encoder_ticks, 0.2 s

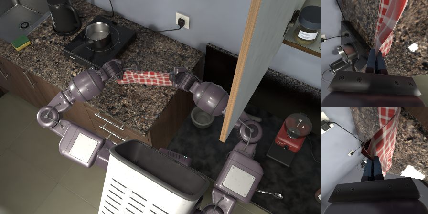R joints 153 32 -74 83 75 -55 -31, 762 250 1081, 46 64 -61, -61 -27 -74, 3. L joints 122 129 -53 120 -93 77 -38, 657 500 1076, 58 25 -77, -71 -30 -64, 2. Torso joints 22. Camera -91 -282 2383, 43 32 -85, 54 -84 -5
3788,2413,1201,2994,2907,1417,1693,3,3431,3510,1446,3411,989,2924,1612,2,22

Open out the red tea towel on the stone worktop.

3780,2434,1179,3058,2899,1416,1744,1,3434,3543,1411,3462,1007,2907,1632,0,23
